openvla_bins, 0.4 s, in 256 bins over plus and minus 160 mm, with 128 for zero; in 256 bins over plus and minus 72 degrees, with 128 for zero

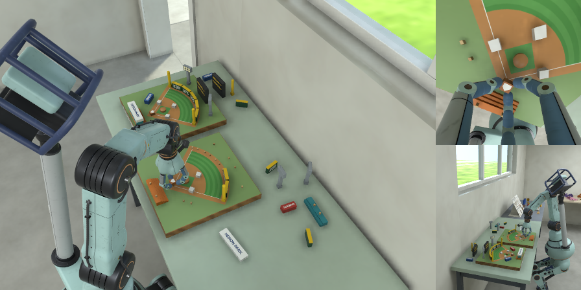R -157 129 1371, 1 67 74, 44 66 -61, 22, tips 0 -20 146, 16 9 145, -16 9 145. Base. Camera 1154, -1 -68 -74

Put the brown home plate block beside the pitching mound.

128 130 129 128 128 128 13 128 128 128 128 128 128 128 128 128 128 128 128
